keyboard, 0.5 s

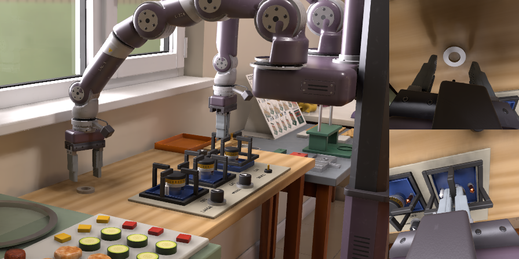R 100 406 1888, 0 100 0, 48 0 88, 10. L -277 466 1593, 1 100 0, 77 0 64, 62. Base. Camera 514, 1 21 98, 100 -3 0

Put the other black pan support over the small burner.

R> f5 x8
